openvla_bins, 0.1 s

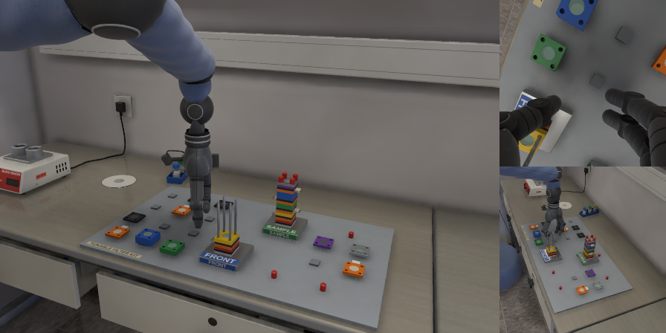R -126 114 1028, -2 94 35, -4 -35 94, 55, tips 0 -39 177, 15 38 178, -15 38 178. Base. Camera 552, 2 -94 -34

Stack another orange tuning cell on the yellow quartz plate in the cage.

123 125 138 129 109 121 92 128 128 128 128 128 128 128 128 128 128 128 128
